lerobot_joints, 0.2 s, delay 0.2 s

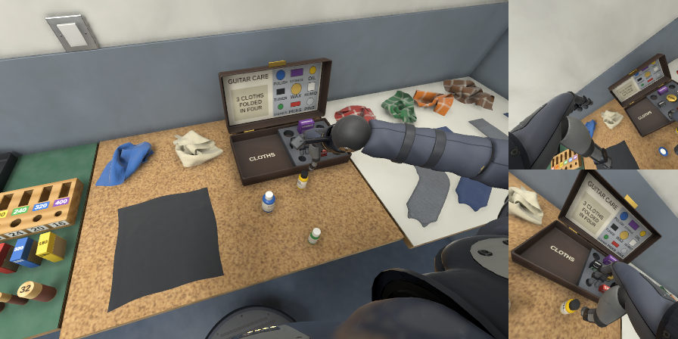R joints 47 72 -63 124 38 -67 66, 485 -310 122, 0 0 -100, 99 -14 0, 46, tips 15 16 124, 24 77 125, 7 77 125, -10 40 66, -21 39 60. L joints 128 -2 -79 67 -93 101 -111, 500 -96 558, 0 0 -100, -100 0 0, 96, tips 15 12 123, 21 -106 124, 4 -106 125, -13 -107 122, -28 -104 102. Torso joints 741. Base. Head -18 52. Camera 121 -23 626, 59 -19 -79, -31 -95 0
{"right_j1.pos": 47.4, "right_j2.pos": 71.9, "right_j3.pos": -62.9, "right_j4.pos": 123.9, "right_j5.pos": 38.4, "right_j6.pos": -67.2, "right_j7.pos": 66.0, "right_grip.pos": 47, "right_thumb_x.pos": 14.8, "right_thumb_y.pos": 16.5, "right_thumb_z.pos": 124.4, "right_index_x.pos": 23.9, "right_index_y.pos": 76.7, "right_index_z.pos": 125.0, "right_middle_x.pos": 6.8, "right_middle_y.pos": 77.4, "right_middle_z.pos": 125.4, "right_ring_x.pos": -9.8, "right_ring_y.pos": 40.4, "right_ring_z.pos": 66.1, "right_little_x.pos": -21.0, "right_little_y.pos": 38.7, "right_little_z.pos": 59.6, "left_j1.pos": 128.5, "left_j2.pos": -1.7, "left_j3.pos": -79.0, "left_j4.pos": 66.9, "left_j5.pos": -92.9, "left_j6.pos": 100.7, "left_j7.pos": -111.4, "left_grip.pos": 100, "left_thumb_x.pos": 15.0, "left_thumb_y.pos": 12.0, "left_thumb_z.pos": 123.1, "left_index_x.pos": 21.1, "left_index_y.pos": -105.6, "left_index_z.pos": 124.2, "left_middle_x.pos": 4.0, "left_middle_y.pos": -106.2, "left_middle_z.pos": 125.3, "left_ring_x.pos": -12.6, "left_ring_y.pos": -106.9, "left_ring_z.pos": 121.5, "left_little_x.pos": -28.2, "left_little_y.pos": -104.4, "left_little_z.pos": 102.2, "t1.pos": 741.1, "forward.pos": 0.0, "left.pos": 0.0, "turn_left.pos": 0.0, "pan.pos": -17.9, "tilt.pos": 52.0}

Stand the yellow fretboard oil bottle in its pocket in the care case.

{"right_j1.pos": 44.2, "right_j2.pos": 71.7, "right_j3.pos": -64.2, "right_j4.pos": 125.8, "right_j5.pos": 34.0, "right_j6.pos": -66.9, "right_j7.pos": 69.6, "right_grip.pos": 48, "right_thumb_x.pos": 14.9, "right_thumb_y.pos": 16.8, "right_thumb_z.pos": 124.4, "right_index_x.pos": 23.9, "right_index_y.pos": 76.6, "right_index_z.pos": 125.0, "right_middle_x.pos": 6.8, "right_middle_y.pos": 76.9, "right_middle_z.pos": 125.3, "right_ring_x.pos": -9.9, "right_ring_y.pos": 40.4, "right_ring_z.pos": 66.0, "right_little_x.pos": -20.8, "right_little_y.pos": 39.2, "right_little_z.pos": 59.4, "left_j1.pos": 128.5, "left_j2.pos": -1.7, "left_j3.pos": -78.9, "left_j4.pos": 67.0, "left_j5.pos": -92.9, "left_j6.pos": 100.7, "left_j7.pos": -111.4, "left_grip.pos": 100, "left_thumb_x.pos": 15.0, "left_thumb_y.pos": 12.0, "left_thumb_z.pos": 123.1, "left_index_x.pos": 21.1, "left_index_y.pos": -105.6, "left_index_z.pos": 124.2, "left_middle_x.pos": 4.0, "left_middle_y.pos": -106.2, "left_middle_z.pos": 125.3, "left_ring_x.pos": -12.6, "left_ring_y.pos": -106.9, "left_ring_z.pos": 121.5, "left_little_x.pos": -28.2, "left_little_y.pos": -104.4, "left_little_z.pos": 102.2, "t1.pos": 741.1, "forward.pos": 0.0, "left.pos": 0.0, "turn_left.pos": 0.0, "pan.pos": -17.8, "tilt.pos": 52.0}
